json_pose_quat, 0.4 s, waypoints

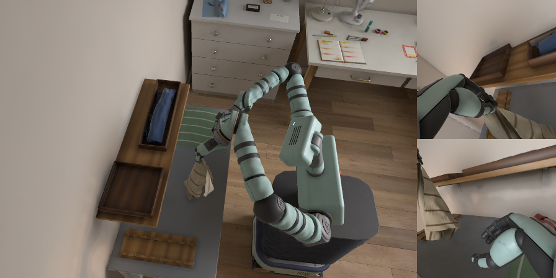R 507 -169 955, -3 83 -56, 99 9 7, 30, tips 13 18 105, 17 61 105, 3 60 105. L 582 65 1141, 22 3 -98, -72 -67 -18, 0, tips 13 -37 105, 20 -41 105, 3 -38 105. Base. Camera 522 623 2111, 3 -55 -83, -99 -11 4
{"right": {"position": [0.507, -0.169, 0.955], "rotation": [0.322, -0.584, -0.663, -0.339], "gripper": 0.030, "thumb": [0.013, 0.018, 0.105], "index": [0.017, 0.061, 0.105], "middle": [0.003, 0.060, 0.105]}, "left": {"position": [0.582, 0.065, 1.141], "rotation": [0.060, -0.908, 0.405, -0.093], "gripper": 0.000, "thumb": [0.013, -0.037, 0.105], "index": [0.020, -0.041, 0.105], "middle": [0.003, -0.038, 0.105]}, "base": [0.000, 0.000, 0.000]}

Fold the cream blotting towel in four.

{"right": {"position": [0.516, -0.159, 0.957], "rotation": [0.341, -0.570, -0.669, -0.335]}, "left": {"position": [0.571, 0.064, 1.142], "rotation": [0.054, -0.847, 0.521, -0.088], "thumb": [0.015, -0.055, 0.097], "index": [0.016, -0.028, 0.099], "middle": [0.004, -0.033, 0.102]}}
